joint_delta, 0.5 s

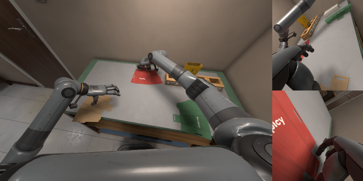R joints 57 27 -46 56 75 -45 -59, 767 -100 19, 41 -6 -91, 27 96 6, 37, tips 17 10 114, 27 83 116, 6 44 75, -13 40 67. L joints -5 45 -5 136 75 -75 -32, 416 167 74, 5 -15 -99, -34 93 -16, 96, tips 17 36 106, 32 -129 106, 6 -131 107, -20 -131 104. Torso joints 596. Base. Camera 122 -3 561, 59 -2 -81, -4 -100 0

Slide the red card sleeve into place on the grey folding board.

R500489500479507505483493t501505494i500495494m500500500r500500500 L502500499498501499500500t500501499i500500501m500500500r500500500
